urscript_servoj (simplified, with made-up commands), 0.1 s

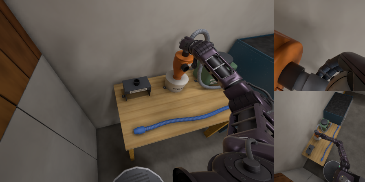R joints 48 58 -33 82 29 -40 -40, 645 -469 340, 55 -75 -37, 80 60 -2, 33, tips 13 19 104, 18 64 105, 4 64 105, -11 62 102, -23 60 92. Torso joints 680. Base. Head -15 50. Camera 126 -23 677, 62 -17 -77, -26 -97 0
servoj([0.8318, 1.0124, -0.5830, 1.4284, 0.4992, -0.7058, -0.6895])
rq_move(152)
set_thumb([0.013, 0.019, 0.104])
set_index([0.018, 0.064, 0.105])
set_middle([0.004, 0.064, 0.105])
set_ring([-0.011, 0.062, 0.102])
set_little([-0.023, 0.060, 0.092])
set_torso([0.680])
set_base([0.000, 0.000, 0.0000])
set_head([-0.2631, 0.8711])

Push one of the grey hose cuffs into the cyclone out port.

servoj([0.8270, 1.0107, -0.5828, 1.4267, 0.4939, -0.7017, -0.6875])
rq_move(199)
set_thumb([0.013, 0.053, 0.090])
set_index([0.017, 0.043, 0.100])
set_middle([0.003, 0.054, 0.102])
set_ring([-0.010, 0.057, 0.101])
set_little([-0.023, 0.059, 0.092])
